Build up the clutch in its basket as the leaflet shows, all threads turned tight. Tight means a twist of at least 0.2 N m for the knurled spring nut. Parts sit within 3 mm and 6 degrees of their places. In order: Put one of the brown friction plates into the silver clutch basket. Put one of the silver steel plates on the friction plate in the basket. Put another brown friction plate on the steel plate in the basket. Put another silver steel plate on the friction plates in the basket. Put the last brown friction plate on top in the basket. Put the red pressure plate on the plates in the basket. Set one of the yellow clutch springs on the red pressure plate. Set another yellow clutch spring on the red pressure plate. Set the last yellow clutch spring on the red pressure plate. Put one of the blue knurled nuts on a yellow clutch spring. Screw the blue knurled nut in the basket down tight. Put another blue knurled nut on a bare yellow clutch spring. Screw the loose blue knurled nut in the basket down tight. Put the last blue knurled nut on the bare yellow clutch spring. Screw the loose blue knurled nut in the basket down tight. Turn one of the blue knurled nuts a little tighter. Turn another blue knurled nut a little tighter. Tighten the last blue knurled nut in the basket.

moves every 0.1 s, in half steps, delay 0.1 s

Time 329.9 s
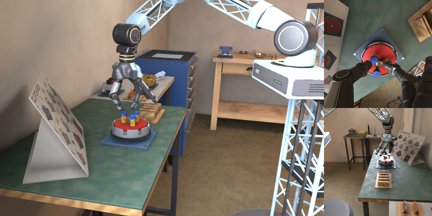C517 R468586547500600500588500548031t500471676i530625657m500526678r470623659e538461621

R543506515500576500500
R538510512500570500500
R526518507500558500500e507484493
R512524505499540499500e497500495
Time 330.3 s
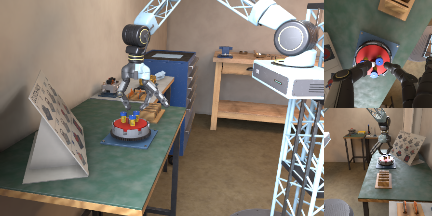C517 R475589549499600500600501500031t500471676i530624657m500526678r470625657e541454619

R504524501499520499500e491510498
R500518500
hold
hold
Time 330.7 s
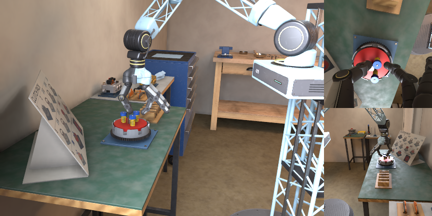C517 R476593549500600500600500491031t500471676i530624657m500526678r470625657e540455619

hold
Rt500501500m500498500
Rt500504500m500495500
R501500499m500495500
Rt500504500m500495500
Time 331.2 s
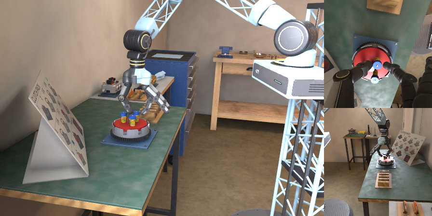C517 R476593549500600500600500491025t500474676i530624657m500522678r470625657e540455619

Rt500499500m500495500
R500500500500506500500t500499500m500495500
R500500500500516500500t500504499m500495498
R499500499500526500500t500515495i500495504m500481491r500495505
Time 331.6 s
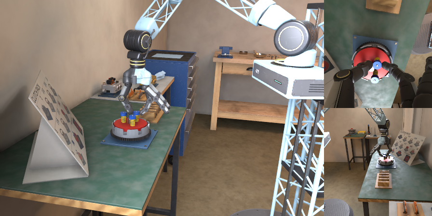C517 R476593549500600500599500486023t500473676i530624657m500519679r470625657e540455618

R499500499500532500500t500524490i500493506m500468483r500493506
R500498497500534500500t500527489i500492506m500462480r500493506
R500498497500536500500i500492506r500492506
R500498497500536500500i500492506r500492506
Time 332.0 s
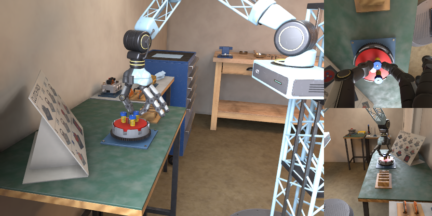C517 R476593549500600500593500463019t500476675i530616664m500518677r470617663e539452615

R501498499500536500500i500492505r500492506
R501498501501536501500i500492505r500492505
R500498500500536500500i500492505r500492505
R500498500500536500500i500492505m500463480r500493504
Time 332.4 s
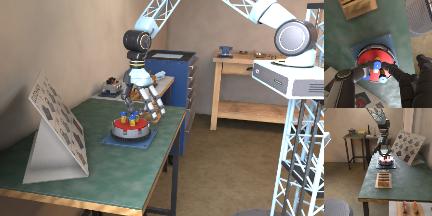C517 R476593549500600500581500441018t500476675i530606670m500518677r470607670e539450612

R500498500500536500500i500492505r500493504
R500498500501536501500i500492504r500494503
R500498500499536501500
R500498500499528501500r500496502
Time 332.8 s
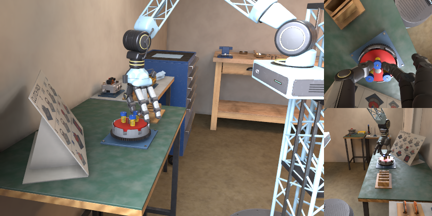C517 R476593549500600500563500422018t500476675i530597676m500518677r470600674e539447609

R500498500500520500500
R500498500500514500500i500498501r500496501
R500498500500514500500
R501498501501514501500
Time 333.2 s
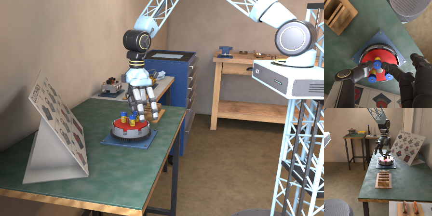C517 R475593549500600499554499416018t500476675i530595676m500518677r470595676e539446608

R500498500501514501500
R500498500500512500500e501498499
R500498500500512500500
R500498500500514500500
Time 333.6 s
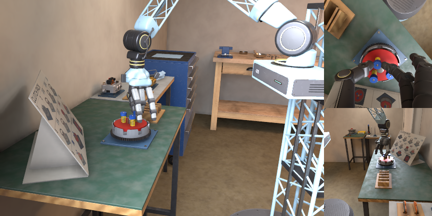C517 R475593549500600500547500412018t500476675i530594677m500518677r470595676e539445607

R501498499500514500500
R500498500500514500500
R500498500500514500500
R500498500501514501500
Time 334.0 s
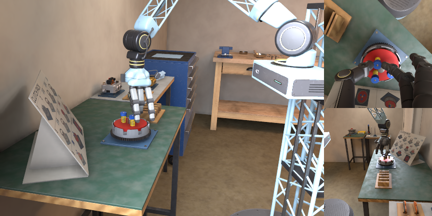C517 R475593549500600500539500408018t500476675i530594677m500518677r470595676e539444605

R501498501501514501500
R501498501500514500500
R500498500500514500500
R500500500500500500500
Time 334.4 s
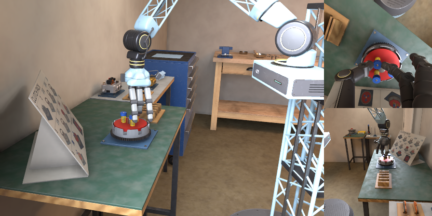C517 R475593549500600500530500405018t500476675i530594677m500518677r470595676e540444604

hold
hold
hold
hold
Rt500523490m500466483
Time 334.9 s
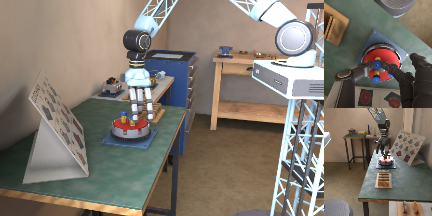C517 R475593549500600500533500406018t500476675i530594677m500518677r470595676e539444604

Rt500510497m500484494
Rt500499500m500499500
Rm500501500
hold
Rt500500499
Rt500498500i500502499m500501500r500502499
Rt500496500m500504500
